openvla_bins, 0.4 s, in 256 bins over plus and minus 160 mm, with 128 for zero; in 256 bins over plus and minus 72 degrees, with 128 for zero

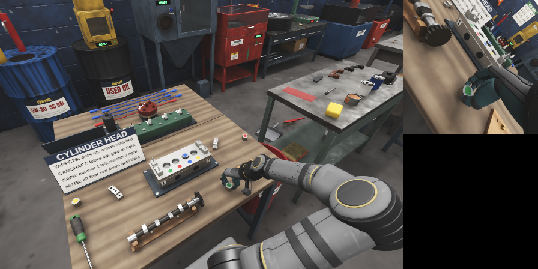R 112 204 785, 0 76 65, -74 -44 51, 20, tips 13 25 104, 20 57 105, 5 57 105. Base. Camera 697, 0 -76 -65

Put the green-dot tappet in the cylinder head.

90 89 108 128 127 127 15 128 129 128 128 128 128 128 128 128 128 128 128
